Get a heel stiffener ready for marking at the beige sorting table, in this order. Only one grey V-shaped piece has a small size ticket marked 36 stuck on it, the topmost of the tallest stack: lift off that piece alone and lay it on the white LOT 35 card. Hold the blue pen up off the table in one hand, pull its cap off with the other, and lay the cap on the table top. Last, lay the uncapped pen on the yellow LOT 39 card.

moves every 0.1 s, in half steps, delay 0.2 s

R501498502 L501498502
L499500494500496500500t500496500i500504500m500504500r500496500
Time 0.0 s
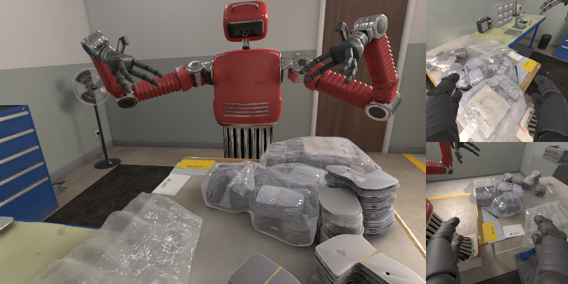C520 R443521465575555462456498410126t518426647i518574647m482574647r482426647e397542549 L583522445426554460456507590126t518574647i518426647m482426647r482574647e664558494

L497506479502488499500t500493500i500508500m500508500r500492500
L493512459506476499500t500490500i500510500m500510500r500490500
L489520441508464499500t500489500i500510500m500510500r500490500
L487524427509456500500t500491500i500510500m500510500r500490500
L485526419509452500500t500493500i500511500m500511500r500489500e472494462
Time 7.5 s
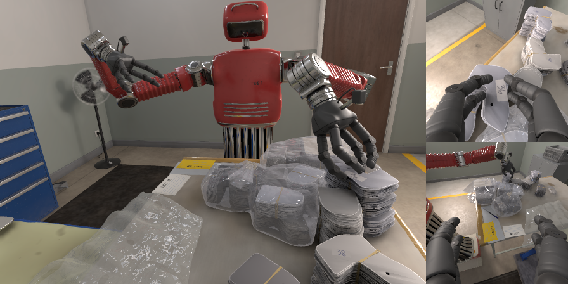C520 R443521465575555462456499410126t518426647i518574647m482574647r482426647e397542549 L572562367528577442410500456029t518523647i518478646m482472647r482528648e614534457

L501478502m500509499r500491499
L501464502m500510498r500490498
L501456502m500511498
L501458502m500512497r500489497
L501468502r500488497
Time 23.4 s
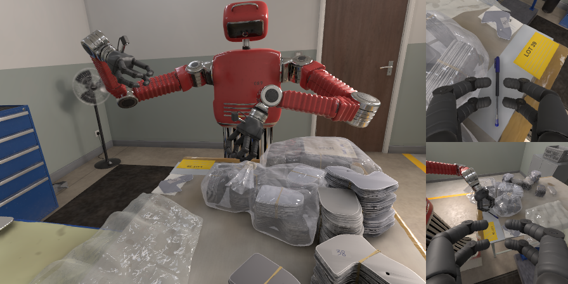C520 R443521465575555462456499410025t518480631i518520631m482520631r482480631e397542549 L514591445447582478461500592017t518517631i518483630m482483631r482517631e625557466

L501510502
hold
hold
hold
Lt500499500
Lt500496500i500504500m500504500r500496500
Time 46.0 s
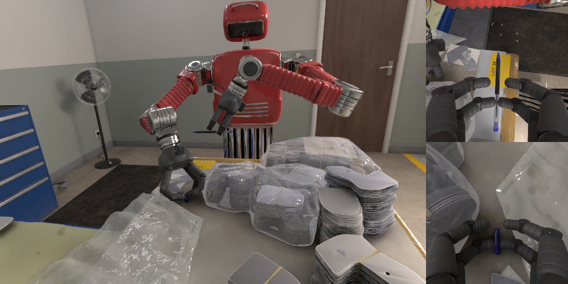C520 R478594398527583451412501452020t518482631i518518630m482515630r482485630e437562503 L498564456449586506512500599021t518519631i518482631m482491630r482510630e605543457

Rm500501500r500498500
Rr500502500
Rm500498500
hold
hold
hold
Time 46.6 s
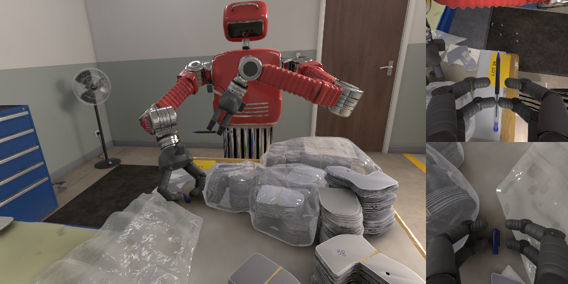C520 R478594398527583451412501452026t518479631i518521630m482521630r482478631e437562503 L498564456449586506512500599021t518519631i518482631m482491630r482510630e605543457

hold
hold
hold
hold
hold
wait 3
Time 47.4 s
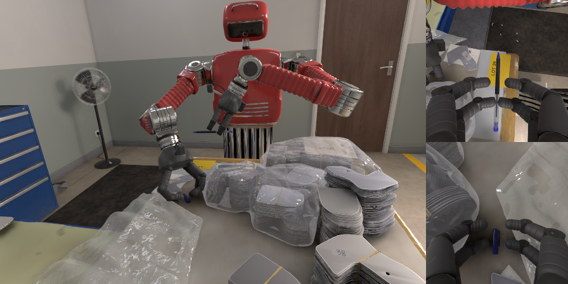C520 R478594398527583451412501452026t518479631i518521630m482521630r482479631e437562503 L498564456449586506512500599021t518519631i518482631m482491630r482510630e605543457

hold
hold
R501480502
R499460503 L499500503
R495436504 L492508506499502498500
R491422509 L482520508
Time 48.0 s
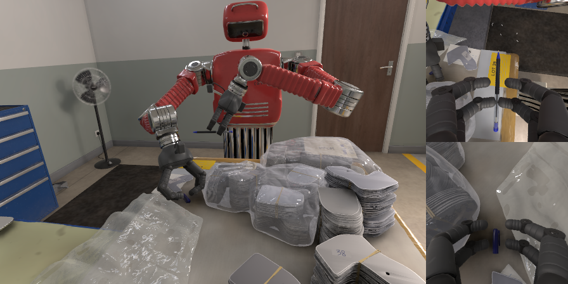C520 R478589398527583451412501452026t518479631i518521630m482521630r482479631e437560503 L498565456449586506512500599021t518519631i518482631m482491630r482510630e605543457

R476414515498504501500 L467534510500504496500
R462418524500508500500e467466508 L459544512499506494500
R444420532500512500500e455466518 L453548512499506494500
R434430538500512500500 L456548513498506495500
R428432544500514500500 L464552512498504495500
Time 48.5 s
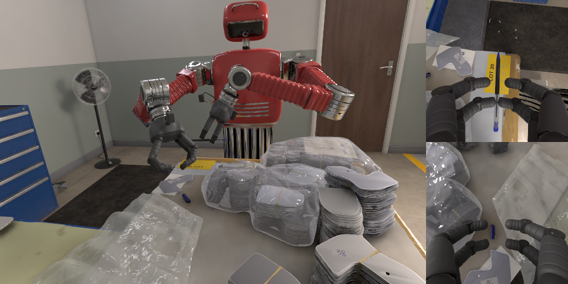C520 R470570402525582449410500457026t518479631i518521630m482521630r482479631e430552504 L490574458453588508516500599021t518519631i518482631m482491630r482510630e596546458

R426434544502514499500 L473550508498504496500
R426434544502514499500 L485546505
R429436543500514500500 L495542502
R434438538500514500500 L499536503
R439444536500512500500 L501530502
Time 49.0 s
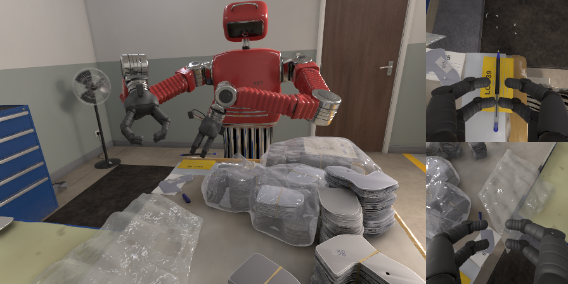C520 R449552415517582446405500470026t518479631i518521630m482521630r482479631e418546512 L483589459456589509519500598021t518519631i518482631m482491630r482510630e590551460

R453456528500510500500 L501522502
R469472518501506502500 L501516502
R484484509
R495494504 L501500502
hold
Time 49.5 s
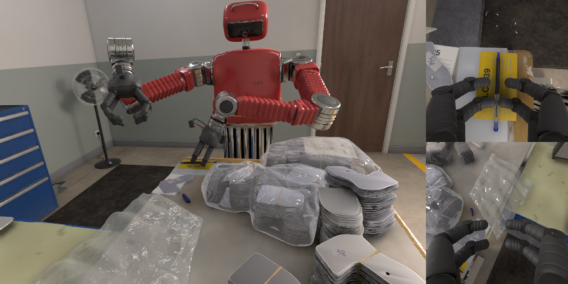C520 R440544420514582445403500476026t518479631i518521630m482521630r482479631e413542517 L483594459455589509519500598021t518519631i518482631m482491630r482509630e590554461

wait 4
Lm500508496r500492496
Lm500504498r500496498
Lm500501500r500499500
Lt500501500i500499500m500499500r500501500
hold
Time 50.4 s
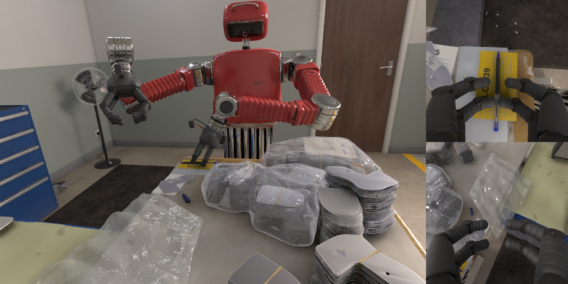C520 R440544420514583445403500476026t518479631i518521630m482521630r482479631e413542517 L483594459455589509519500598021t518519631i518482631m482491630r482510631e590554461

Lt500502500i500498500m500499499r500501499
Lt500503500i500497500m500498499r500502499
Lt500504500i500496500m500496500r500504500
Lt500502500i500498500
Lt500499500i500501500m500494500r500506500
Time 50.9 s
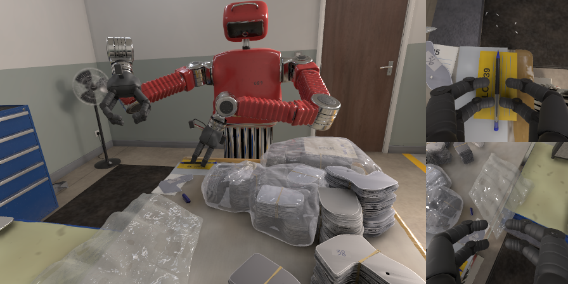C520 R440544420514583445403500476026t518479631i518521630m482521630r482479631e413542517 L483594459455589509519500598027t518522631i518479631m482488630r482513630e590554461

Lt500497500m500494500r500505500
Li500502500
Lt500498500
Li500501500r500501500
hold
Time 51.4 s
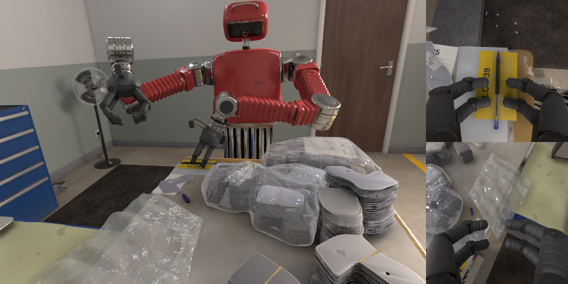C520 R440544420514583445403500476026t518479631i518521630m482521630r482479631e413542517 L483594459455589509519500598024t518520631i518480631m482481630r482519631e590554461

hold
hold
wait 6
L501482502t500501500i500498500m500498500r500502500e497500499
Re495496504 L503464501t500505500i500495500m500495500r500505500
L504446500500498500500t500508500i500492500m500491500r500509500
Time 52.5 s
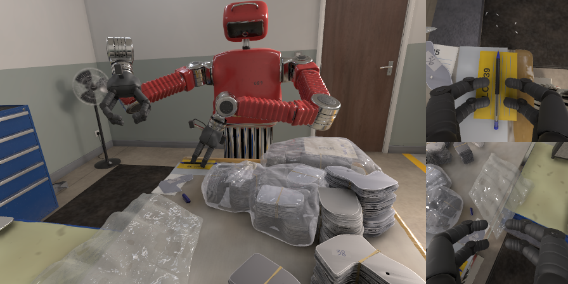C520 R440544420514583445403500476026t518479631i518521630m482521630r482479631e413542517 L483593459455589509519500598023t518520631i518480631m482481630r482519631e590554461

L513434499500496500500t500511501i500490500m500489500r500511500
L527424497500490504500t500509501i500491501m500490501r500510501
L542418492499484507500
L555416491500480509500i500496501m500497501r500503501
L559416491500478511500m500499501
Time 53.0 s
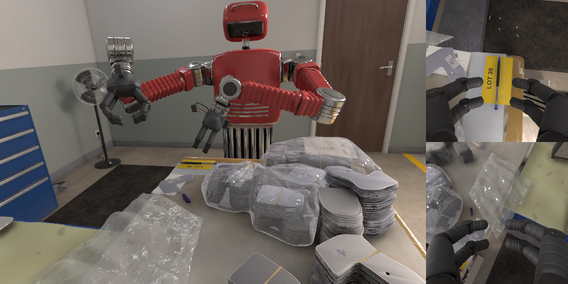C520 R440544420514583445403500476026t518479631i518521630m482521630r482479631e413541517 L489576458452588505512501599047t518532632i518469631m482468631r482532631e596547458

L561418490502478510500
L563414489500478511500
L558422492500480509500
L550430493501482506500
L537448494501486506500
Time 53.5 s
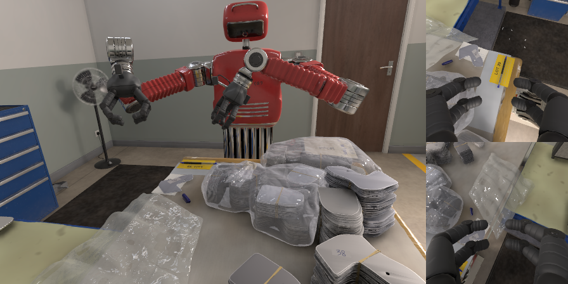C520 R440544420514583445403500476026t518479631i518521630m482521630r482479631e413541517 L504554455444583495492501600050t518533632i518467632m482467632r482533632e612539458

L524466496500490504500
L513482499
hold
hold
hold
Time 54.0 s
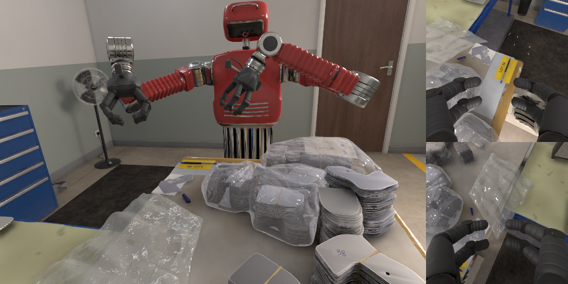C520 R440544420514583445403500476026t518479631i518521630m482521630r482479631e413541517 L510547453442581490484500599050t518533632i518467632m482467632r482533632e617536458

hold
hold
hold
L501496502
hold
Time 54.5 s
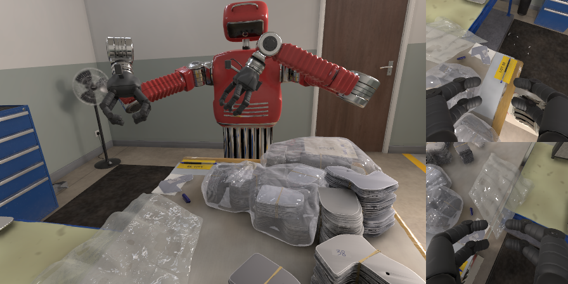C520 R440544420514583445403500476026t518479631i518521630m482521630r482479631e413541517 L510547453442581491484500599050t518533632i518467632m482467632r482533632e617536458

hold
hold
hold
hold
hold
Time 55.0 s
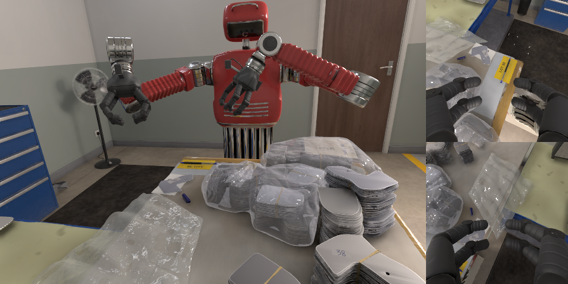C520 R440544420514583445403500476026t518479631i518521630m482521630r482479631e413541517 L510547453442581491484500599050t518533632i518467632m482467632r482533632e617536458

done
